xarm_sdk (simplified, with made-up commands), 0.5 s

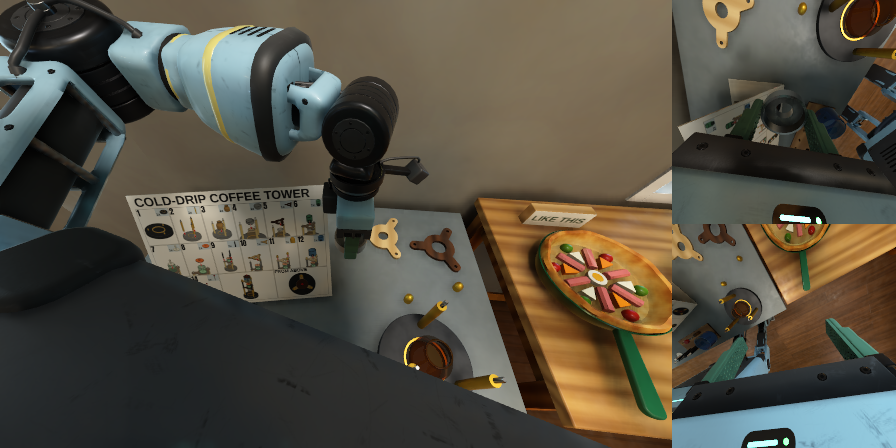R 335 -369 1268, 0 0 -100, 0 -100 0, 110. L 385 81 1030, 0 1 -100, -95 -30 0, 57. Base. Head 20 52. Camera 159 26 1358, 58 21 -78, 34 -94 0
right.set_servo_cartesian([335.4, -369.1, 1267.9, 179.9, 0.0, 0.0])
right.set_gripper_position(850)
left.set_servo_cartesian([384.8, 81.2, 1030.0, 180.0, 0.3, -72.6])
left.set_gripper_position(443)
base.move(0.0, 0.0, 0.0)
head.move(20.2, 51.6)

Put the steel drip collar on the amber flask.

right.set_servo_cartesian([335.3, -369.1, 1267.8, 180.0, 0.0, 0.0])
left.set_servo_cartesian([334.8, -46.1, 990.9, 180.0, 0.0, -56.3])
left.set_gripper_position(413)
base.move(-0.1, 0.0, 0.0)
